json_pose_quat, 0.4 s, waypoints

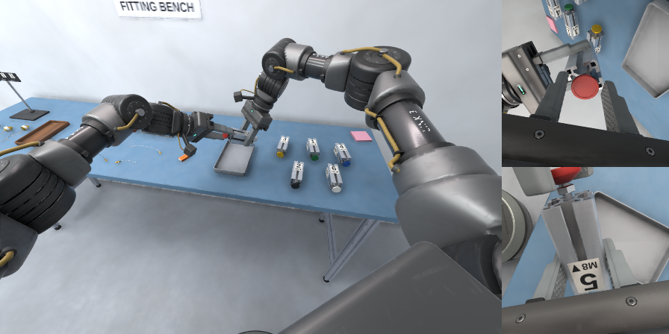R 660 -268 980, 8 44 -89, 100 2 10, 40. L 656 -198 1024, 6 -86 -50, 59 44 -68, 40. Camera 125 -36 1397, 65 -31 -69, -43 -90 0
{"right": {"position": [0.660, -0.268, 0.980], "rotation": [0.128, -0.674, -0.701, -0.192], "gripper": 0.040}, "left": {"position": [0.656, -0.198, 1.024], "rotation": [0.180, 0.253, 0.828, -0.467], "gripper": 0.040}}

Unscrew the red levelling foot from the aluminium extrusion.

{"right": {"rotation": [0.129, -0.674, -0.701, -0.193], "gripper": 0.000}, "left": {"position": [0.655, -0.198, 1.024], "rotation": [0.384, 0.628, 0.597, -0.319]}}
